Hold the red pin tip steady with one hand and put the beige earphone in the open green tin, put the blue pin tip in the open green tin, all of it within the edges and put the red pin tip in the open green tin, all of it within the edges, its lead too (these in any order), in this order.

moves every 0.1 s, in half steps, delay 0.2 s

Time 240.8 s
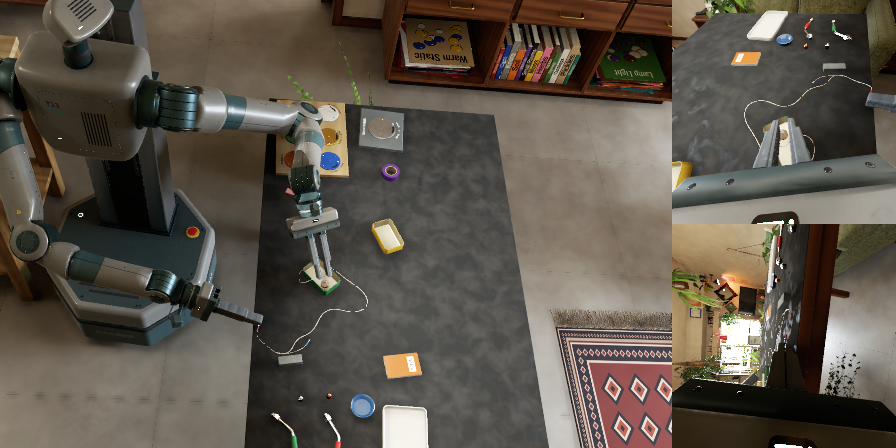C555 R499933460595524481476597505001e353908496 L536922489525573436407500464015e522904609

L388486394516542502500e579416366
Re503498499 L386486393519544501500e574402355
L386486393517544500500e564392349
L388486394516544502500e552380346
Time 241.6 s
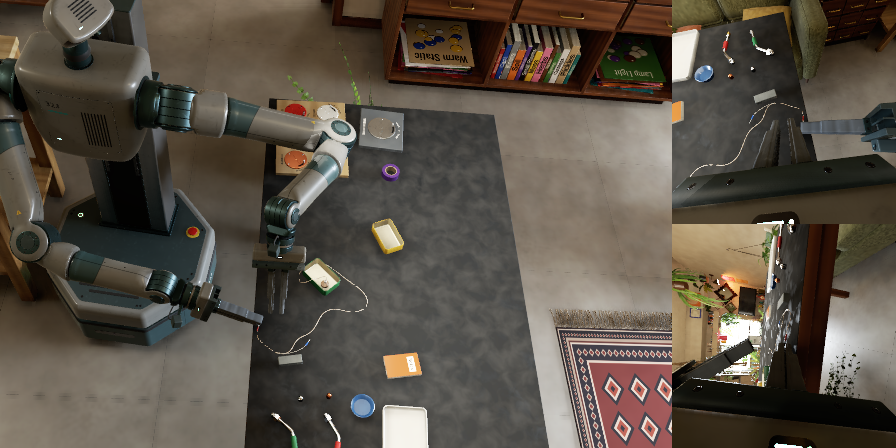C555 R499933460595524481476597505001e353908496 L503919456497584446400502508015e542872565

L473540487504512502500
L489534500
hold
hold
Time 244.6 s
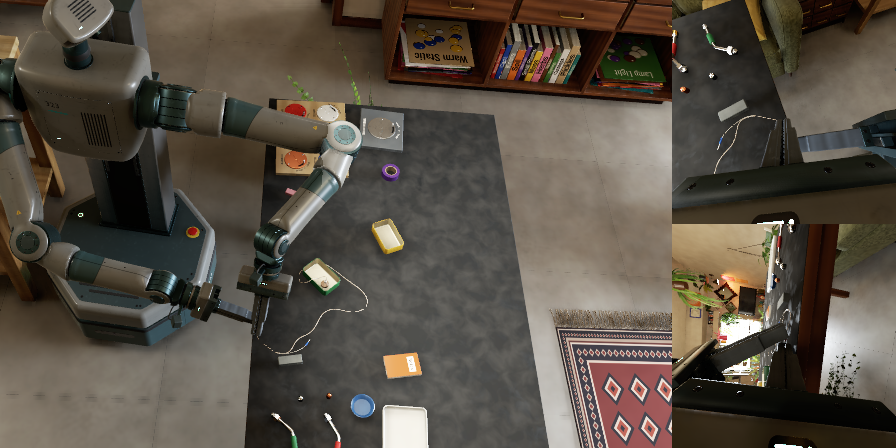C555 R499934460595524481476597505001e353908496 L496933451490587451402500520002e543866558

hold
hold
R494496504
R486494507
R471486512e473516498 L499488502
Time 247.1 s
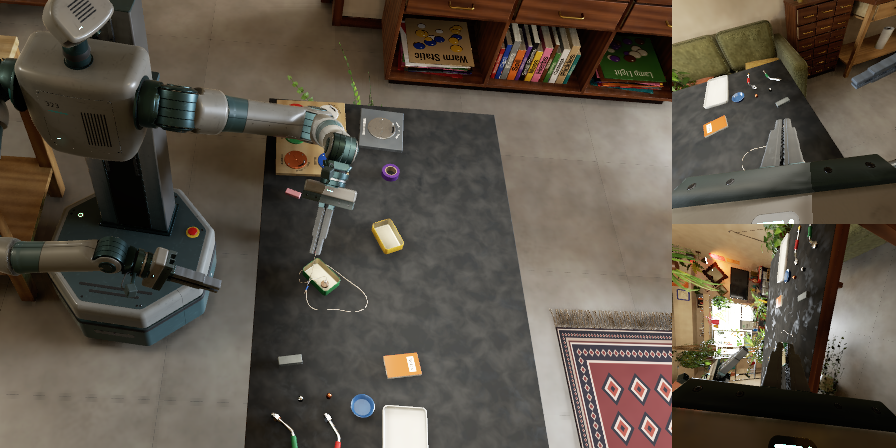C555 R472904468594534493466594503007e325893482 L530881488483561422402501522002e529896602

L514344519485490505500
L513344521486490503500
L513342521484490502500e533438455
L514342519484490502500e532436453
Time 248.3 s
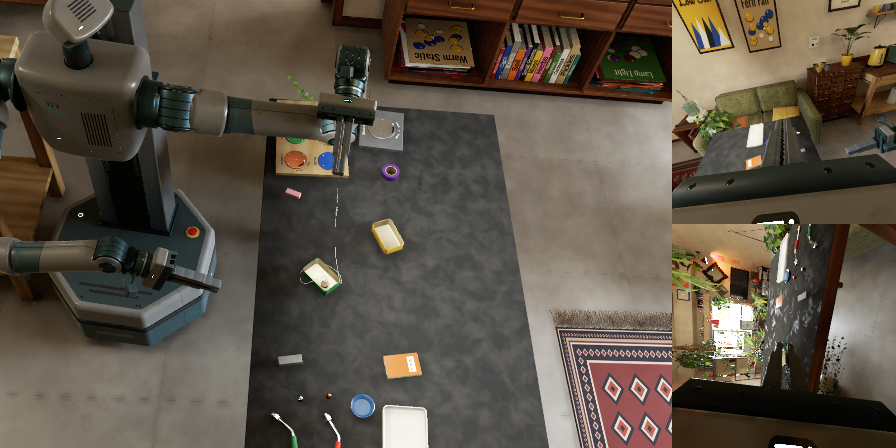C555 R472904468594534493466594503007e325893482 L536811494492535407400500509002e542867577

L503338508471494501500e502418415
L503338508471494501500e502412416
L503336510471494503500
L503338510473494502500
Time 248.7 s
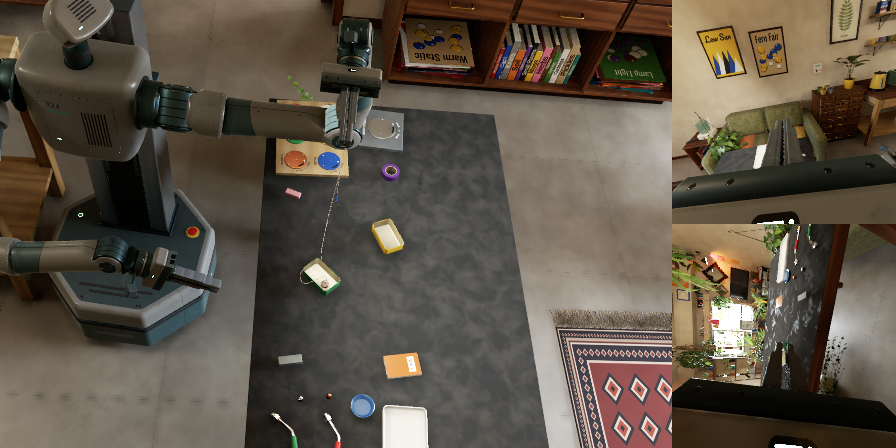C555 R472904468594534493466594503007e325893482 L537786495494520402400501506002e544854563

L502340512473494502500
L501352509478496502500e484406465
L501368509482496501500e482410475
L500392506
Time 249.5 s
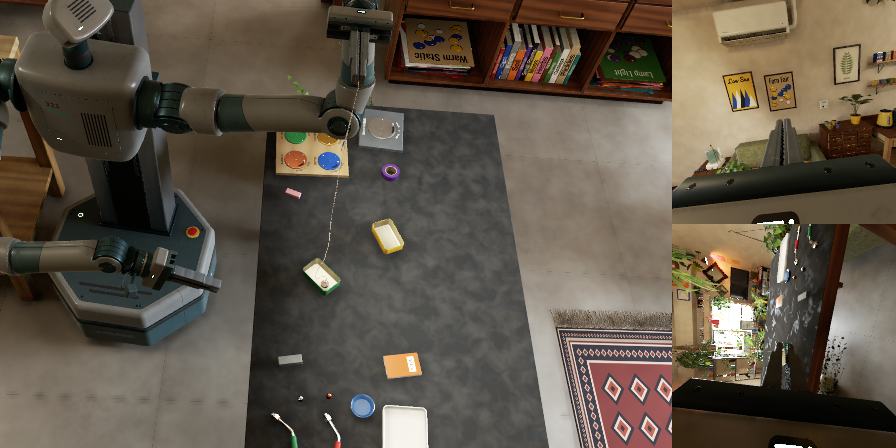C555 R472904468594534493466594503007e325893482 L539745496497501400400500503002e539826551

hold
L497496503
hold
hold
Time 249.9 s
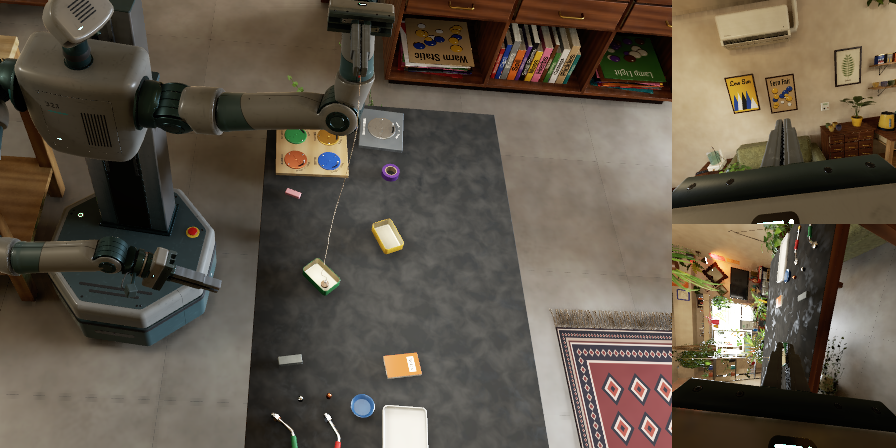C555 R472904468594534493466594503007e325893482 L539743496498501400400500502002e539825551

hold
hold
hold
L496498505
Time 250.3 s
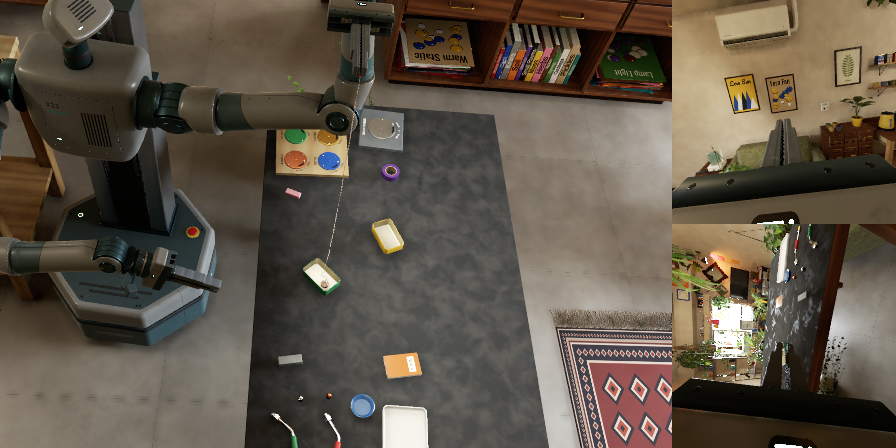C555 R472904468594534493466594503007e325893482 L539743496498501400400500502002e539825551

hold
hold
hold
hold
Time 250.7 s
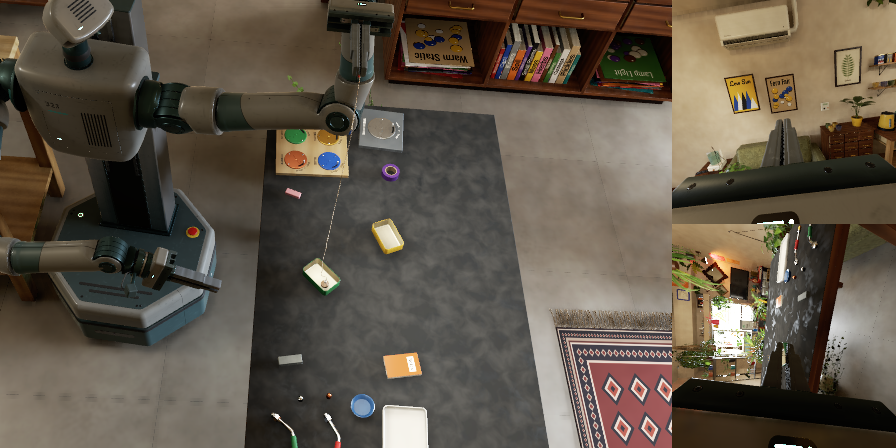C555 R472904468594534493466594503007e325893482 L538743496498501400400500502002e539825551

hold
hold
hold
hold
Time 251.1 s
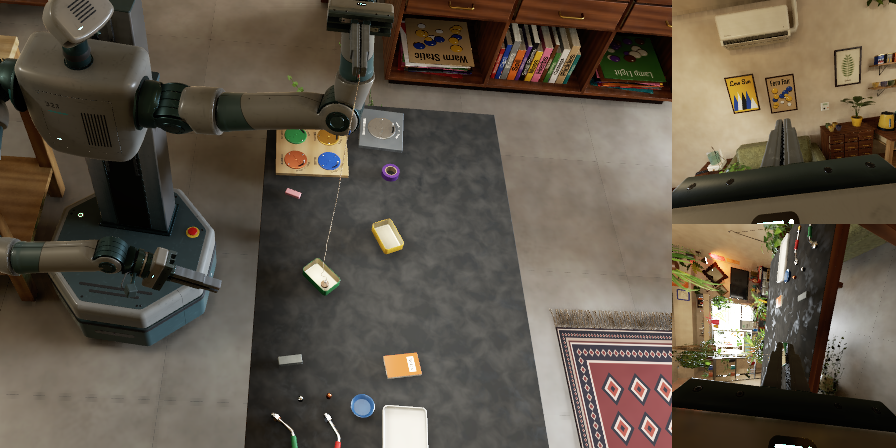C555 R472904468594534493466594503007e325893482 L538743496498501400400500502002e539825551

hold
hold
hold
hold
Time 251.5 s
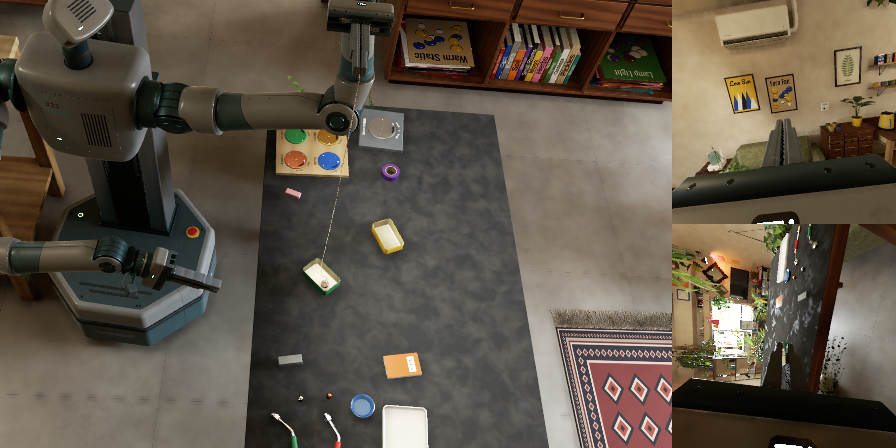C555 R472904468594534493466594503007e325893482 L538743496498501400400500502002e539825551

hold
hold
hold
hold
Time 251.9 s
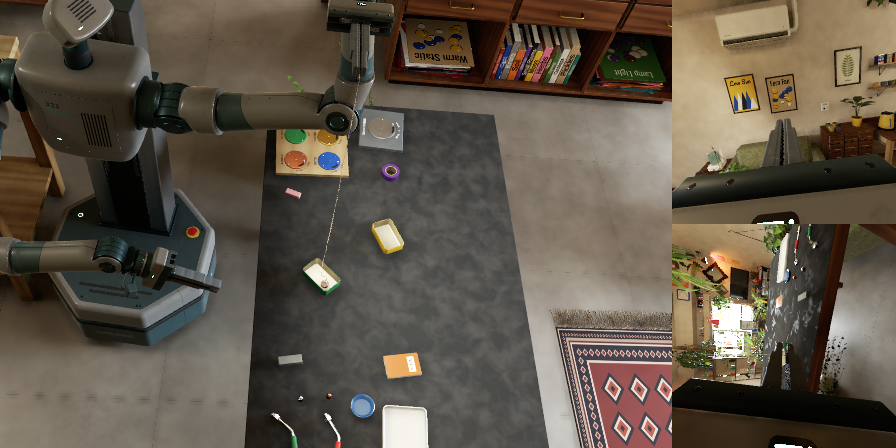C555 R472904468594534493466594503007e325893482 L538743496498501400400500502002e539825551

hold
hold
hold
hold
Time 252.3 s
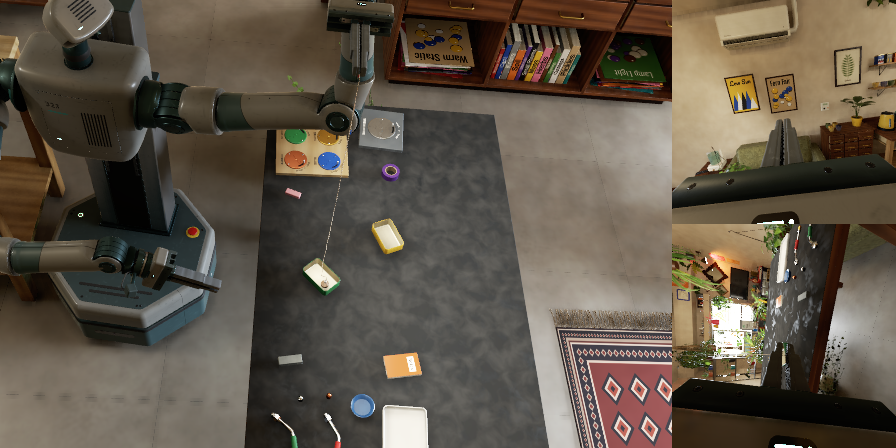C555 R472904468594534493466594503007e325893482 L538743496498501400400500502002e539825551

hold
hold
hold
hold
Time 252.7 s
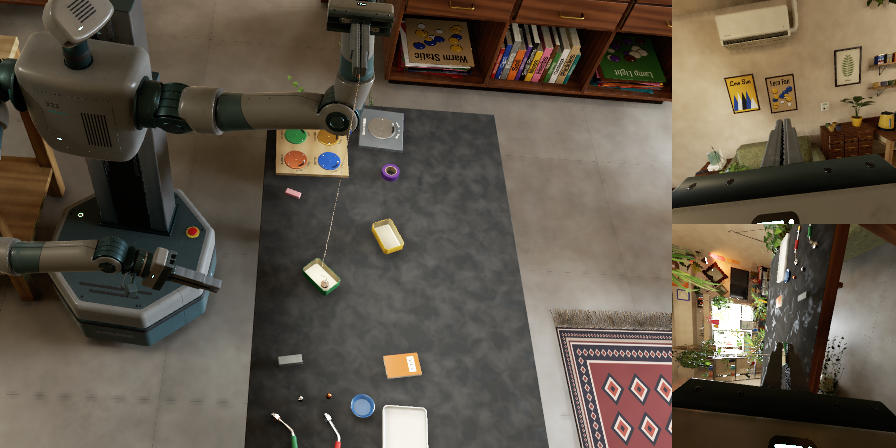C555 R472904468594534493466594503007e325893482 L538743496498501400400500502002e539825551

hold
hold
hold
hold
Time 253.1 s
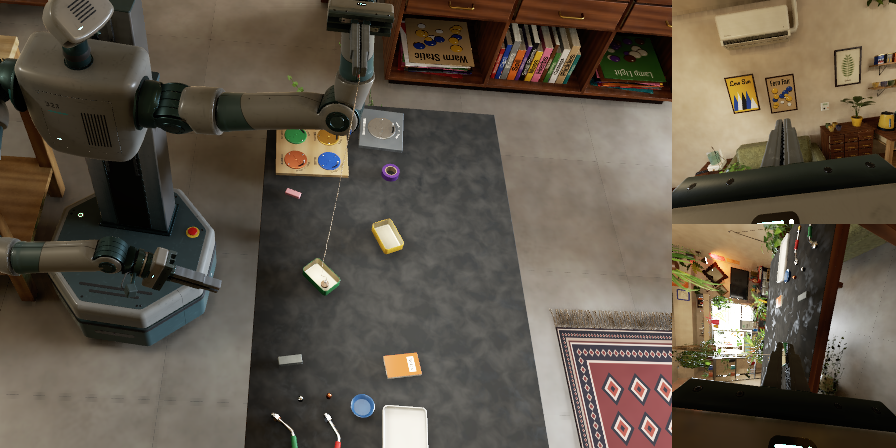C555 R472904468594534493466594503007e325893482 L538743496498501400400500502002e539825551

hold
hold
hold
hold
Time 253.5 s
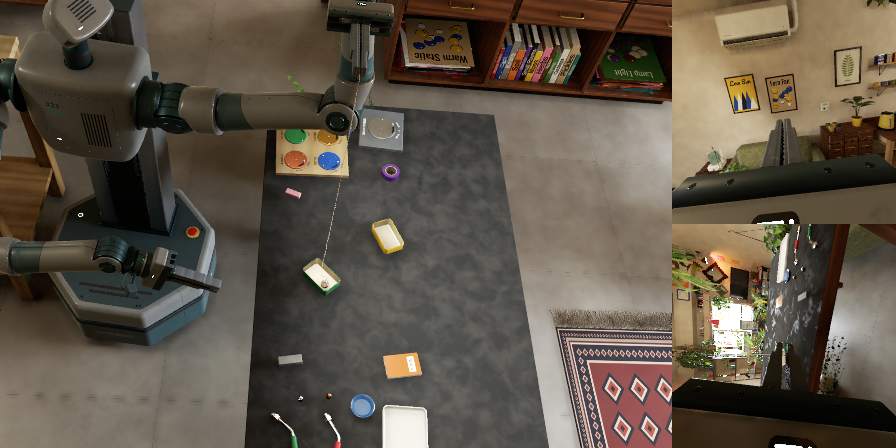C555 R472904468594534493466594503007e325893482 L538743496498501400400500502002e539825551

hold
hold
hold
hold
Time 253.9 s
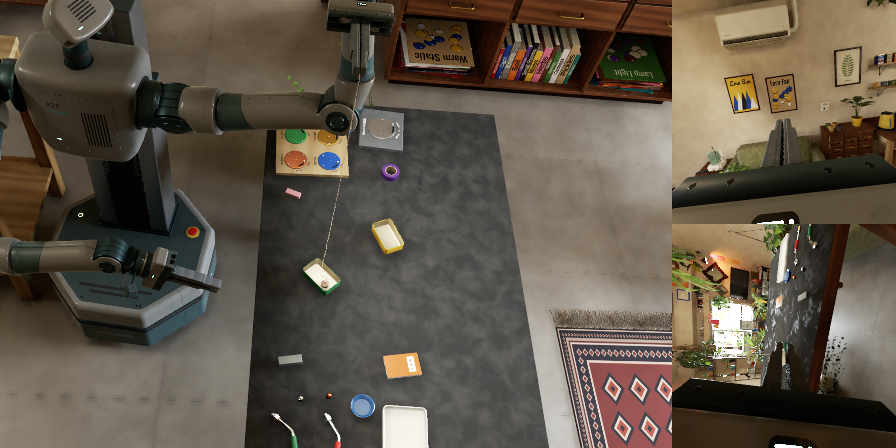C555 R472904468594534493466594503007e325893482 L538743496498501400400500502002e539825551

hold
hold
hold
hold
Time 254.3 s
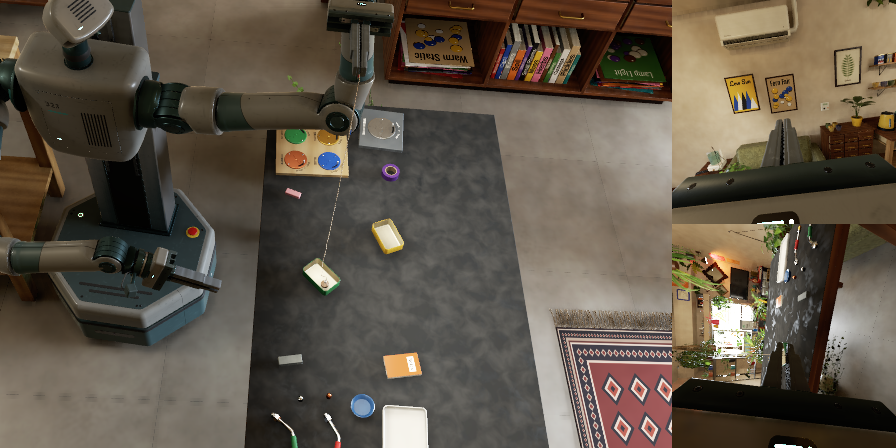C555 R472904468594534493466594503007e325893482 L538743496498501400400500502002e539825551

hold
hold
hold
hold
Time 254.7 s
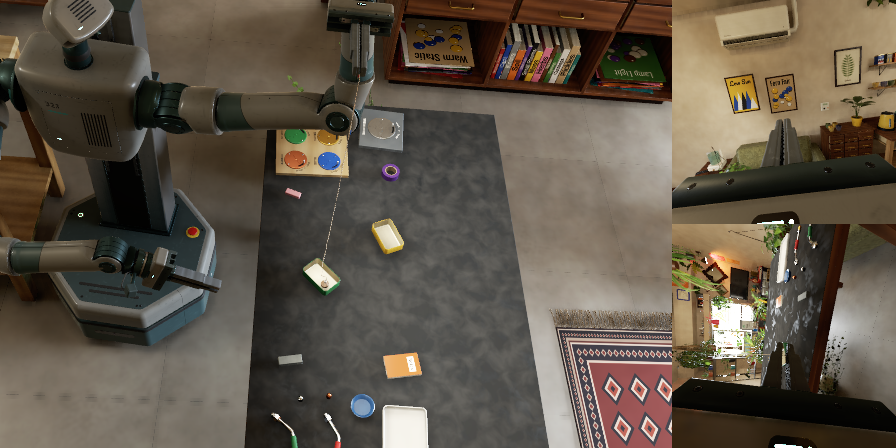C555 R472904468594534493466594503007e325893482 L538743496498501400400500502002e539825551

hold
hold
hold
hold
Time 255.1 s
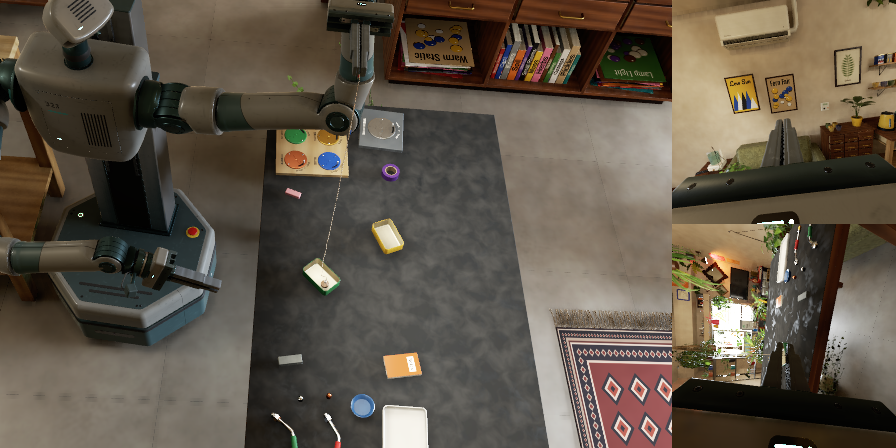C555 R472904468594534493466594503007e325893482 L538743496498501400400500502002e539825551

hold
hold
hold
hold
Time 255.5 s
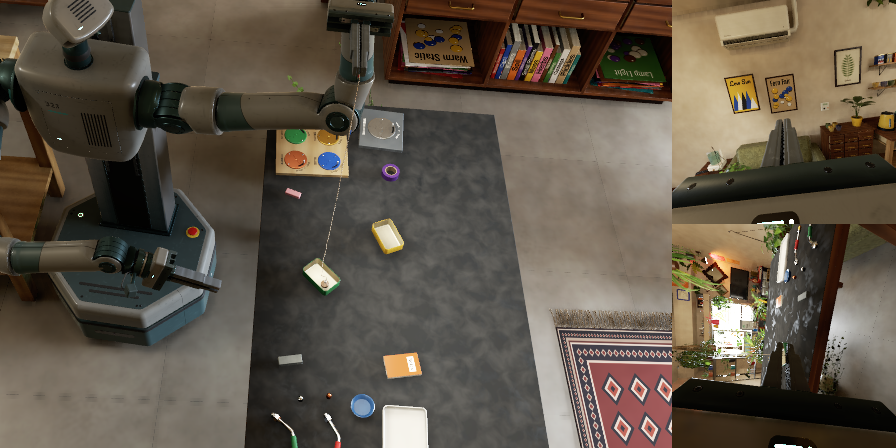C555 R472904468594534493466594503007e325893482 L538743496498501400400500502002e539825551

hold
hold
hold
hold
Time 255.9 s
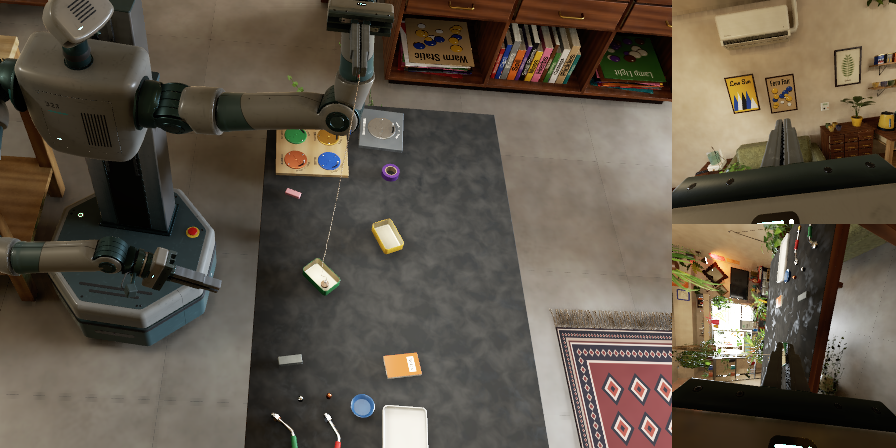C555 R472904468594534493466594503007e325893482 L538743496498501400400500502002e539825551

hold
hold
hold
hold
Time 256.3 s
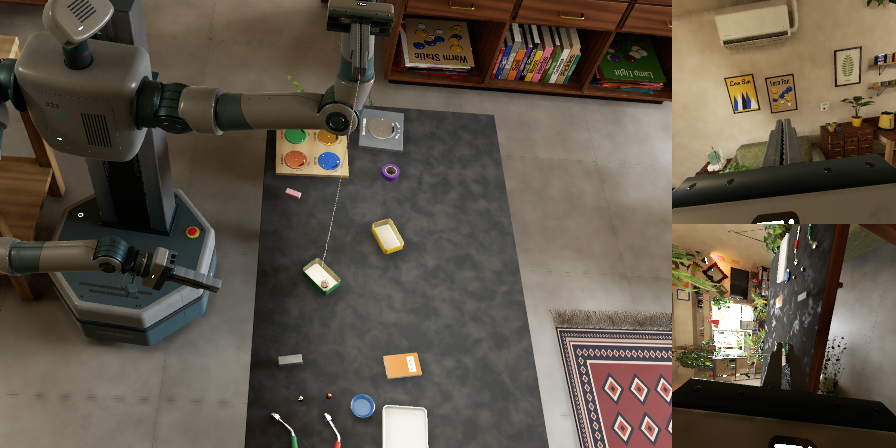C555 R472904468594534493466594503007e325893482 L538743496498501400400500502002e539825551

hold
hold
hold
hold
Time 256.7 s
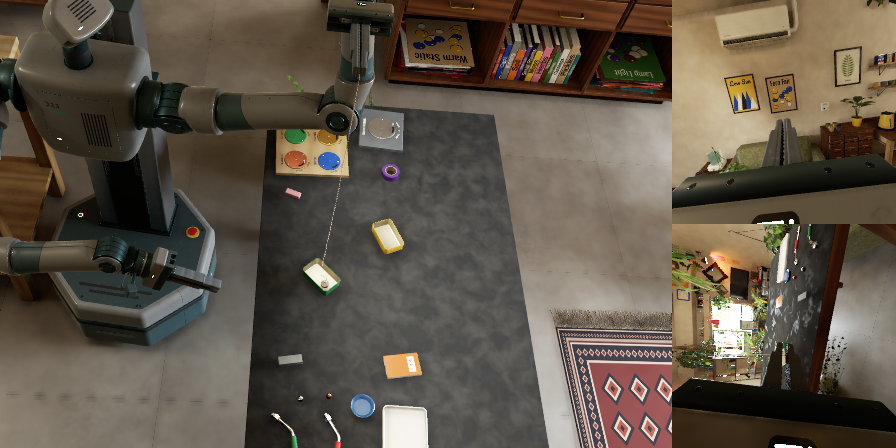C555 R472904468594534493466594503007e325893482 L538743496498501400400500502002e539825551

hold
hold
hold
hold
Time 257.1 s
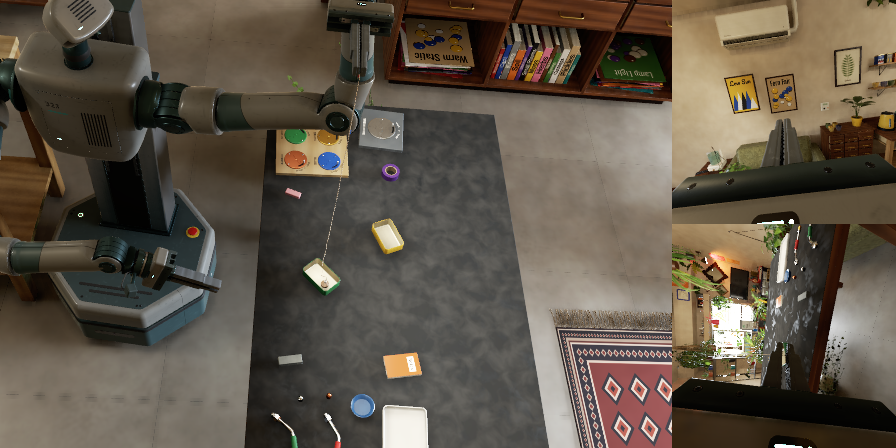C555 R472904468594534493466594503007e325893482 L538743496498501400400500502002e539825551

hold
hold
hold
hold
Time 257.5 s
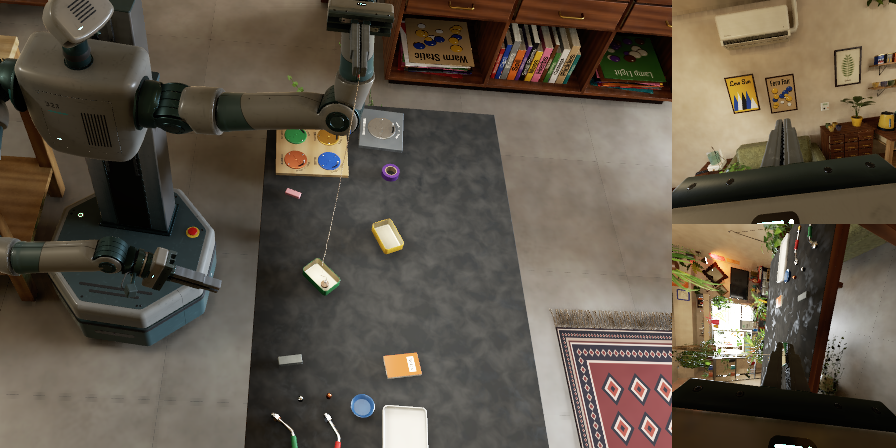C555 R472904468594534493466594503007e325893482 L538743496498501400400500502002e539825551

hold
hold
hold
hold
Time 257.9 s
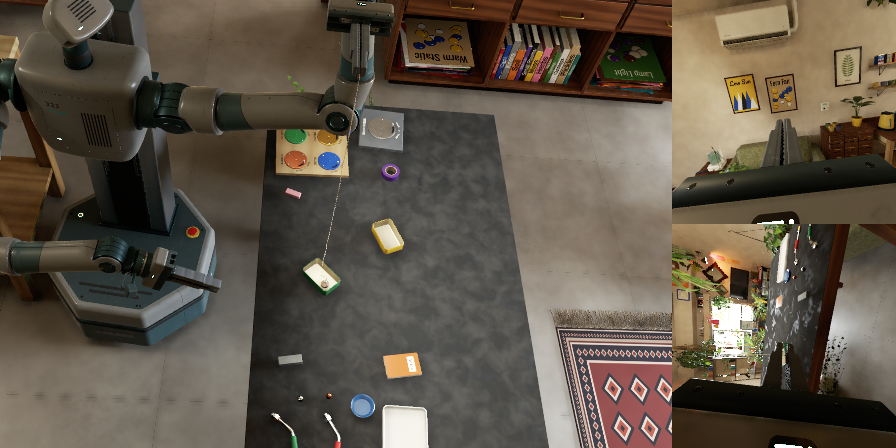C555 R472904468594534493466594503007e325893482 L538743496498501400400500502002e539825551

hold
hold
hold
hold
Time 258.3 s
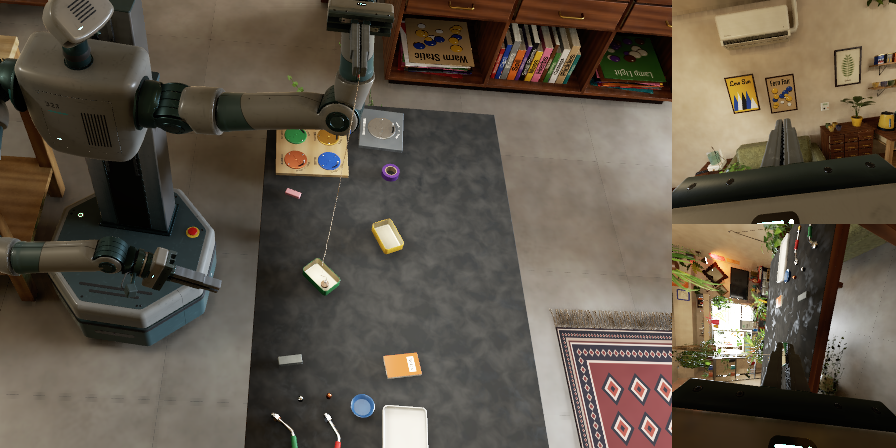C555 R472904468594534493466594503007e325893482 L538743496498501400400500502002e539825551

hold
hold
hold
hold
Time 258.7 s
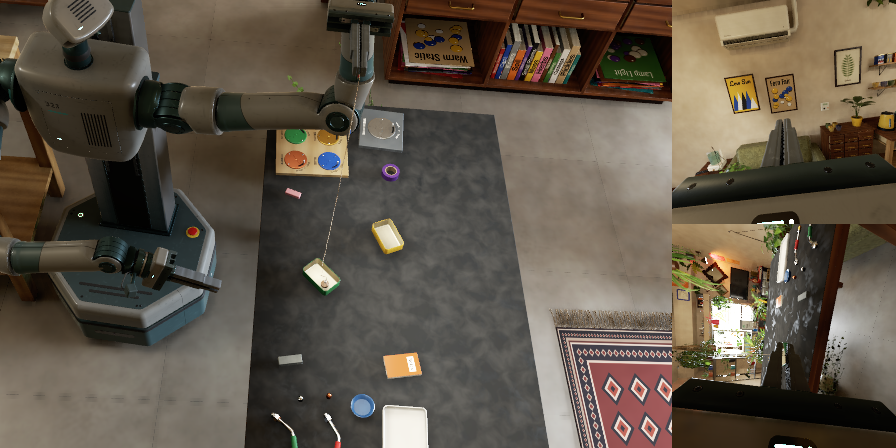C555 R472904468594534493466594503007e325893482 L538743496498501400400500502002e539825551

hold
hold
hold
hold
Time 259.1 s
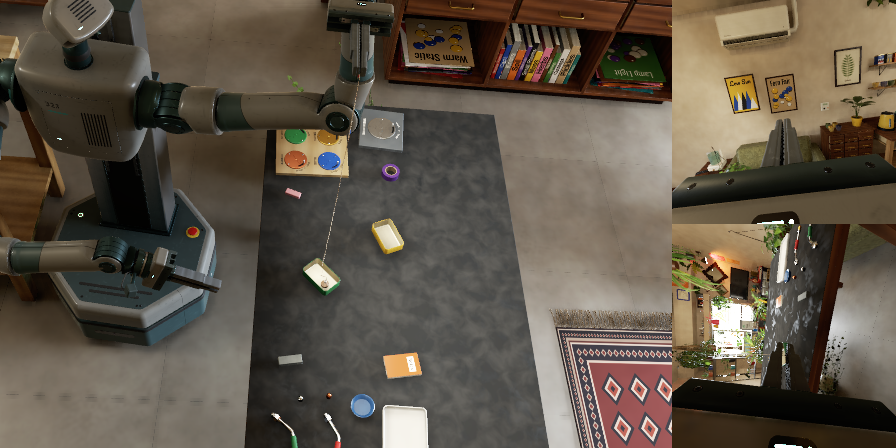C555 R472904468594534493466594503007e325893482 L538743496498501400400500502002e539825551

hold
hold
hold
hold
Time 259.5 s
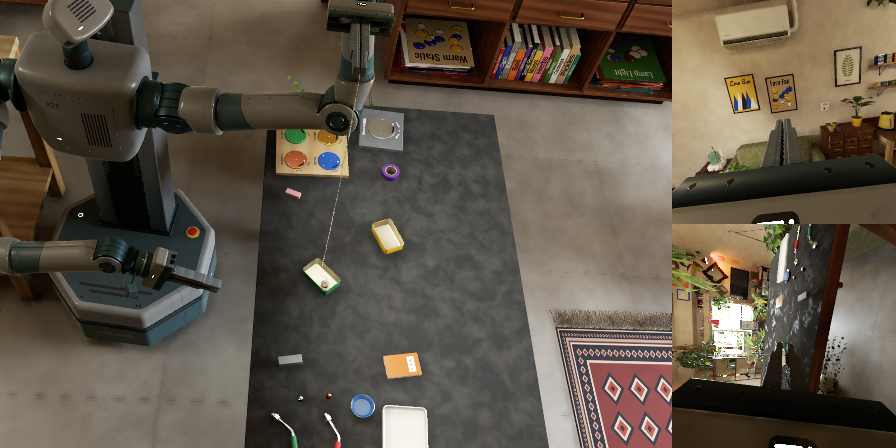C555 R472904468594534493466594503007e325893482 L538743496498501400400500502002e539825551

hold
hold
hold
hold
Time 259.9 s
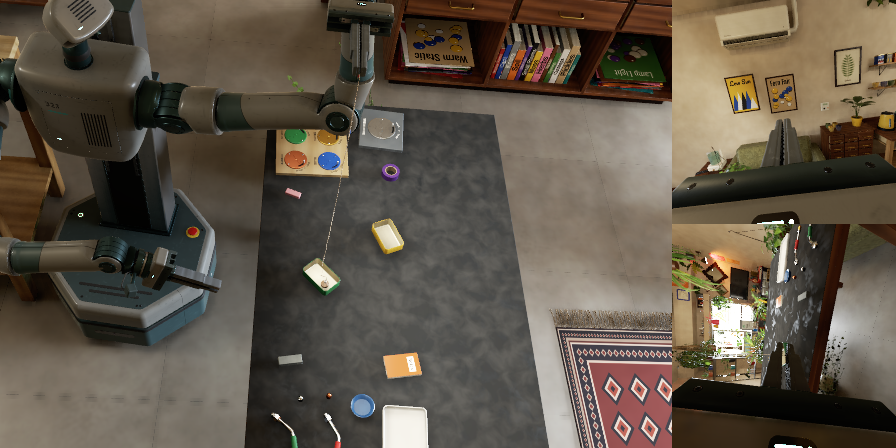C555 R472904468594534493466594503007e325893482 L538743496498501400400500502002e539825551

hold
hold
R498498504498500499540 L499512513498504499500
R498498504498500499540 L502524522498508499500
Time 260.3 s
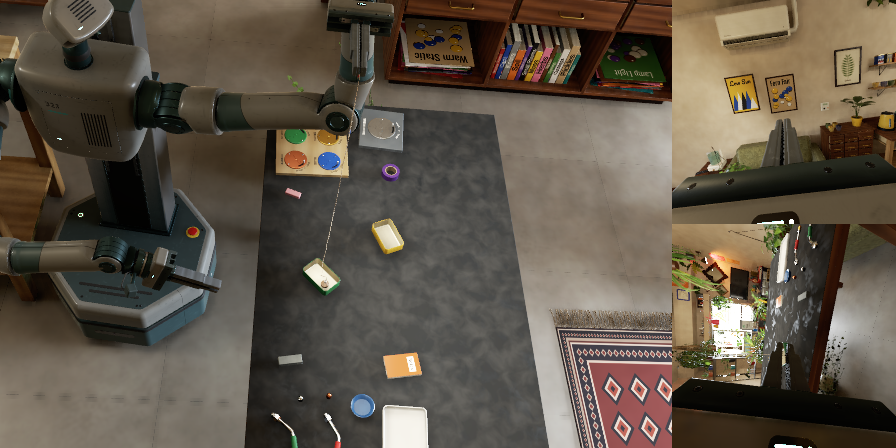C555 R472904468594534493466594503007e325893482 L538743496498501400400500502002e539825551

R499498502500500500540 L499536530498510499500
R499498502500500500540 L491540533500512500500
R499496502500500500540 L480540528500512500500
R497496503500500500540 L473538524502512501500
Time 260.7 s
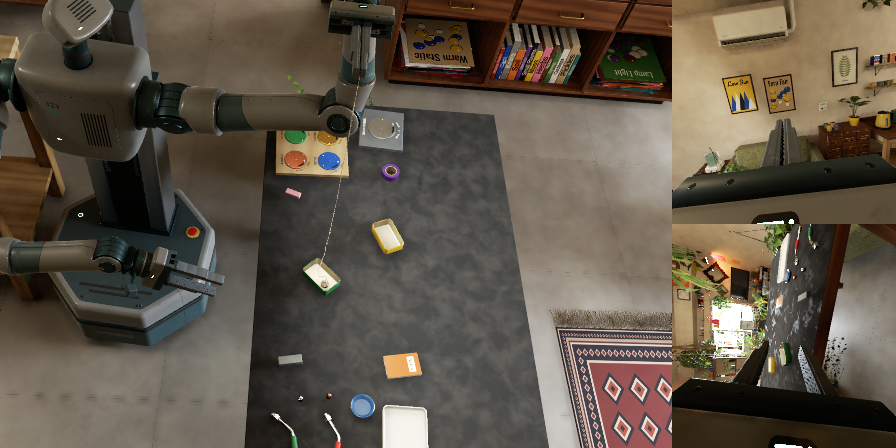C555 R472904468594534493466594503084e325893482 L539747499493500400400500507002e540830553

R497496503500500500533 L470538516503512499500
R497498501 L470538509503510499500
L472538499501510498500
L478540491500510500500
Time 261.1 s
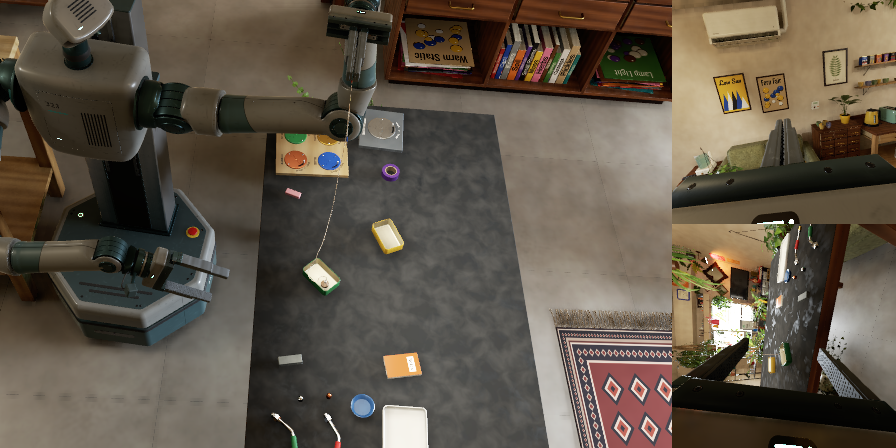C555 R472904468594534493466594503128e325893482 L535753502488500401401500512002e542836555

L483540482500510500500
L492540477502510501500
L502538475
L510538476503508499500
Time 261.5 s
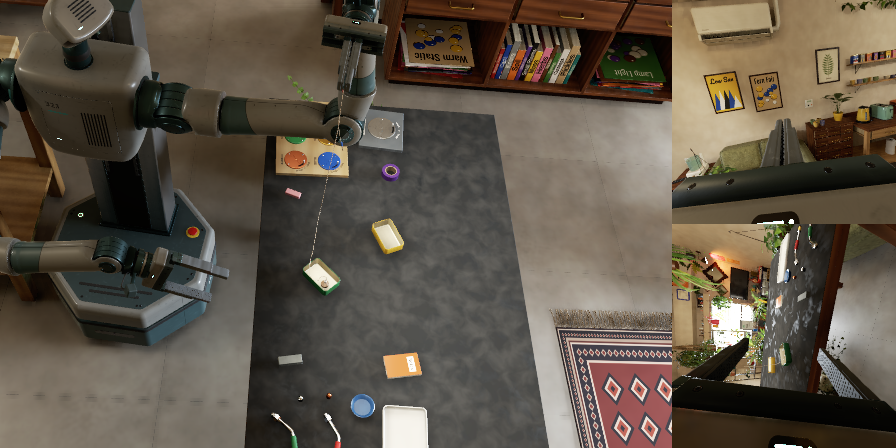C555 R472904467594534493466594503128e325893482 L532760500483501401401500517002e543843557

L517538479501508498500
L523538486
L525538493502506501500
L525538502502506501500
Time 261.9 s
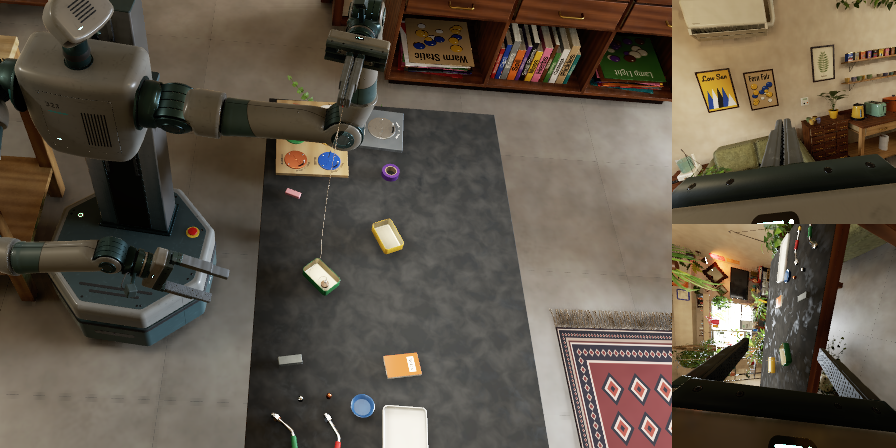C555 R472904467594534493466594503128e325893482 L534766496479502402402500521002e543849558

L520540510503506499500
L517540518503504499500
L507540525503504499500
L501538530503504499500
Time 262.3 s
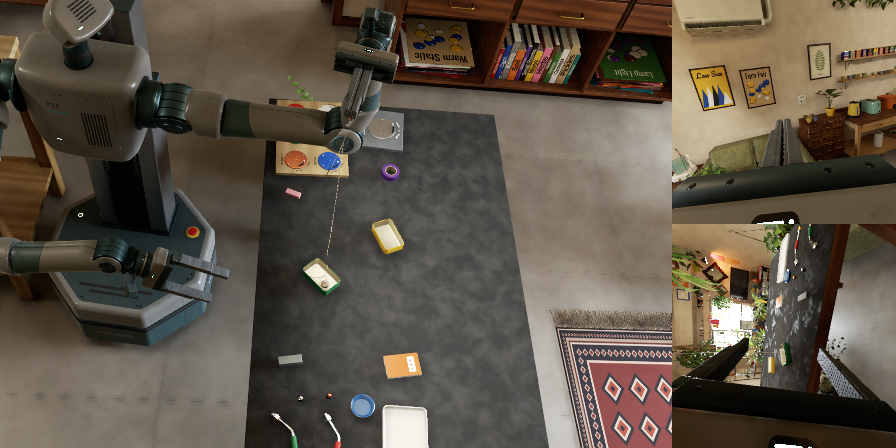C555 R472904467594534493466594503128e325893482 L538772496476503403403500524002e543855560

L492538531503504499500e500536517
L483538530503504499500e499538523
L475540524503504499500e498540521
L471538518503504499500e498536521
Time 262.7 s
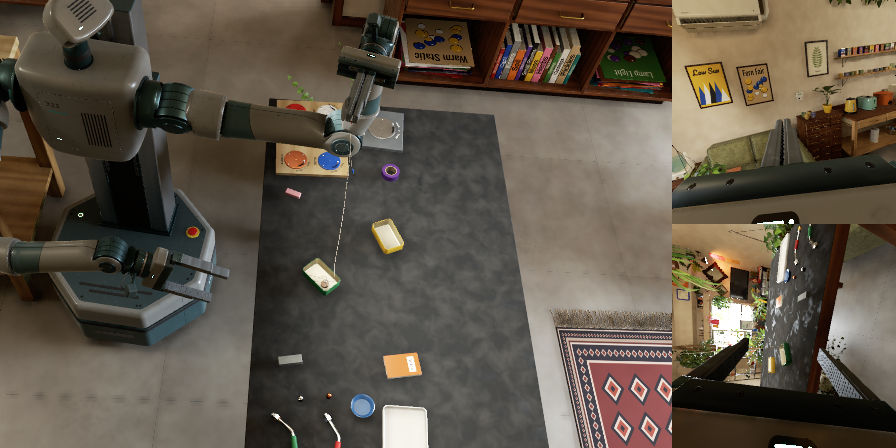C555 R472904468594534493466594503128e325893482 L539779500474504403403500526002e543860563

L469538511503504499500
L471538503504504500500
L474540494504504500500
L480538485
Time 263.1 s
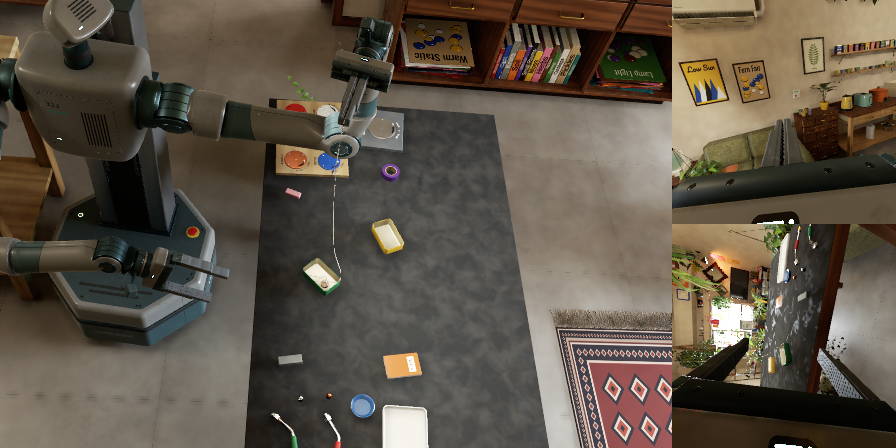C555 R472904468594534493466594503128e325893482 L535785502473505404404500527002e543866565

L489540478503502499500
L499538476503502499500
L508538475503502499500
L516538476503502499500
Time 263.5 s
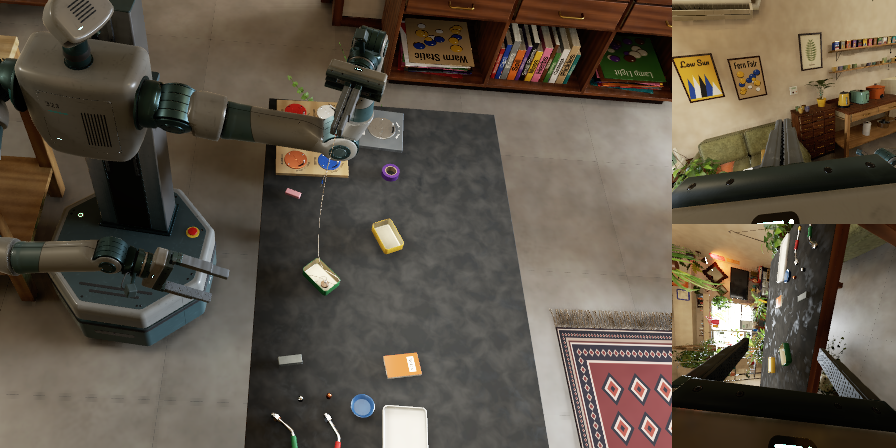C555 R472904467594534493466594503128e325893482 L532792499471507404404500529002e542871567

L522538483503502497500
L526538489
L524538499503500499500
L523538507504500500500
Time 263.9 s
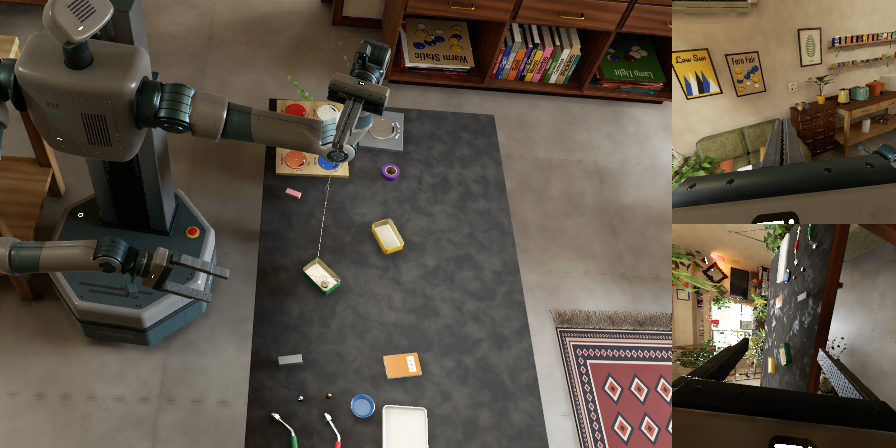C555 R472904467594534493466594503128e325893482 L535799495470509405405500530002e542875569

L517540516
L511538522505500498500
L502540527
L494538530505498498500
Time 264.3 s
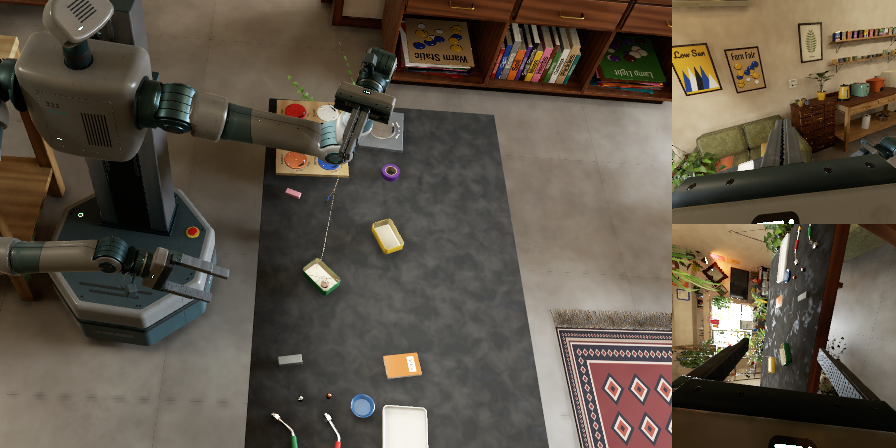C555 R472904468594534493466594503128e325893482 L539805496470511405405500530002e541879571

L485538531505498498500
L478538528508498497500
L472538521508496497500e490528524
L471538514510496497500
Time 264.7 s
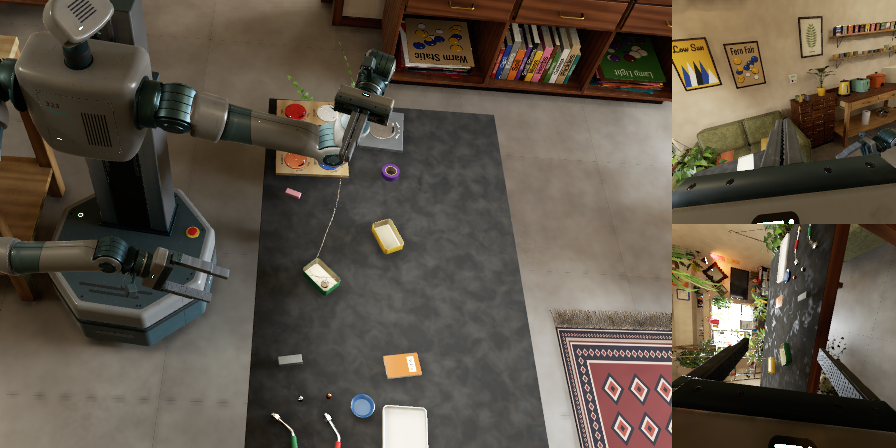C555 R472904468594534493466594503128e325893482 L538812500472514405404500529002e539884573

L471540503510494497500
L474540496510494497500
L479540487510492497500
L486538481512490496500
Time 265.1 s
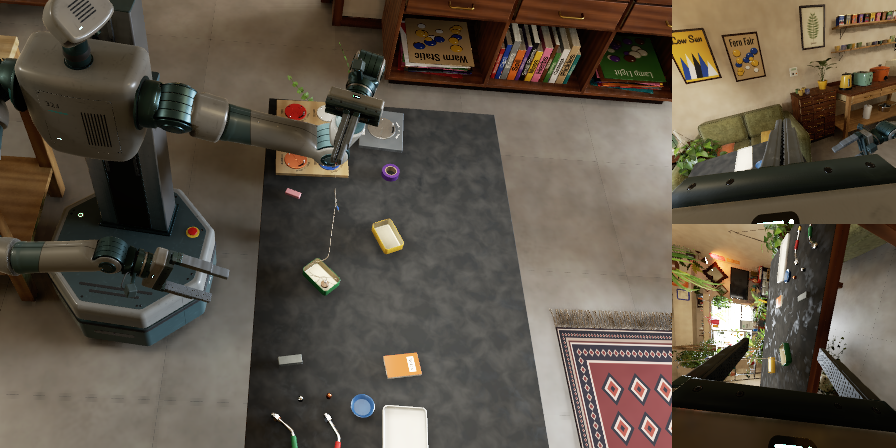C555 R472904468594534493466594503128e325893482 L534818502474519405403500526002e538888576

L495538476512490496500
L504538474512488496500
L512540475514488497500
L519538480514488497500
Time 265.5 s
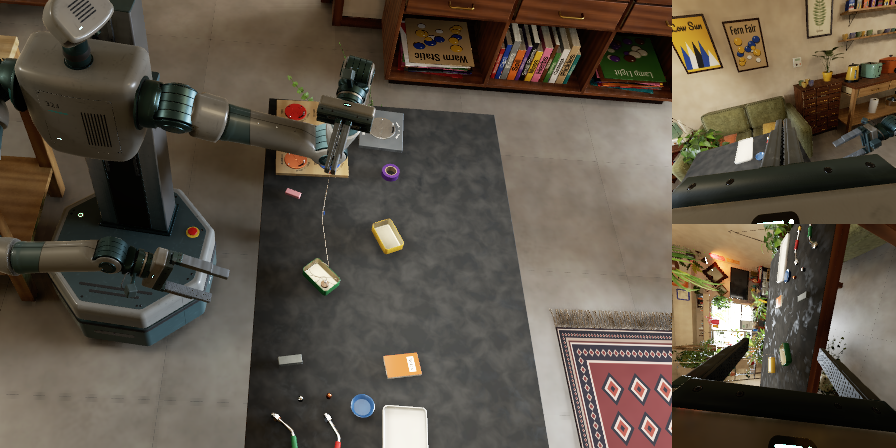C555 R472904467594534493466594503128e325893482 L532824498479525405402500521002e537890578

L525538486514486497500
L526538495514486497500
L524538504516486498500
L521538513516486498500
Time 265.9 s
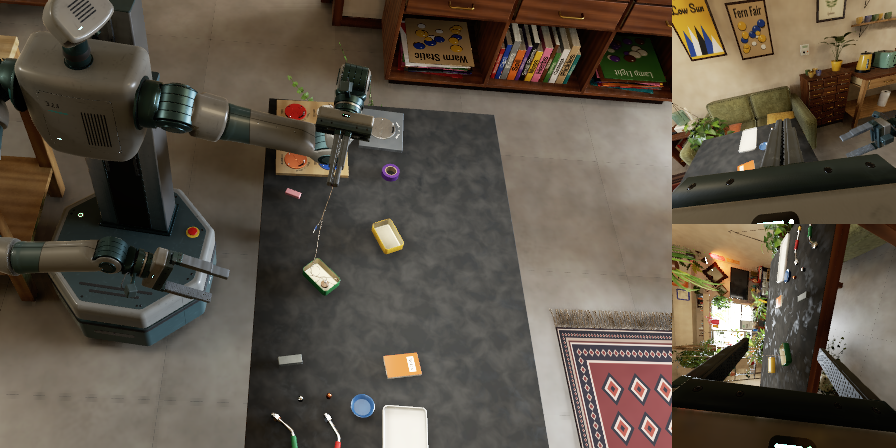C555 R472904467594534493466594503128e325893482 L535831495486533406401500514002e537890579

L513538521516486498500
L506538526516484498500
L497540529518484499500e495504528
L488540530518484499500e494498541
